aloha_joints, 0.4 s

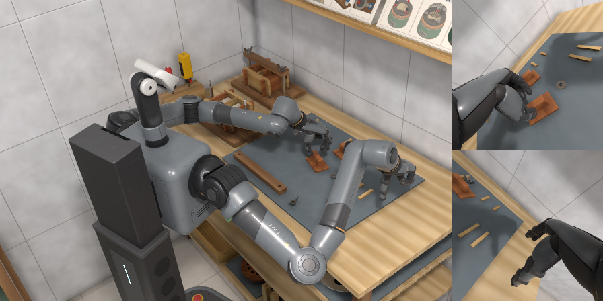R joints -9 57 30 119 55 -86 18, 465 -522 120, 0 0 -100, 98 -20 0, 90, tips 16 -8 123, 28 97 126, 6 101 125, -13 41 67. L joints 74 14 -69 89 43 -72 56, 557 -203 74, 1 0 -100, -84 55 -1, 31, tips 17 -23 123, 26 -71 125, 6 -70 125, -13 -40 66. Torso joints 541. Base. Camera -652 -950 1163, 57 56 -60, 63 -77 -12
[1.294, 0.253, -1.197, 1.551, 0.754, -1.253, 0.980, 0.32, 0.017, -0.023, 0.123, 0.026, -0.071, 0.125, 0.006, -0.070, 0.125, -0.013, -0.040, 0.066, -0.165, 0.998, 0.530, 2.080, 0.968, -1.493, 0.306, 0.94, 0.016, -0.008, 0.123, 0.028, 0.097, 0.126, 0.006, 0.101, 0.125, -0.013, 0.041, 0.067, 0.541, 0.000, 0.000, 0.000]

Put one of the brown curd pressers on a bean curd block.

[1.261, 0.250, -1.241, 1.541, 0.709, -1.208, 1.006, 0.32, 0.017, -0.023, 0.123, 0.026, -0.071, 0.125, 0.006, -0.070, 0.125, -0.013, -0.040, 0.066, -0.165, 0.998, 0.530, 2.080, 0.967, -1.493, 0.306, 0.94, 0.016, -0.008, 0.123, 0.029, 0.101, 0.125, 0.006, 0.101, 0.125, -0.013, 0.040, 0.066, 0.542, 0.000, 0.000, 0.000]
